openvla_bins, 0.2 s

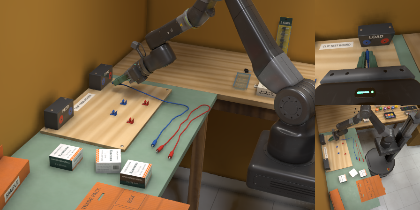R -153 -91 1963, -79 38 48, 32 -41 85, 10. Base. Camera 1662, 5 -89 -45

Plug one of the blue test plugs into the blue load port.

125 130 130 128 128 128 0 128 128 128
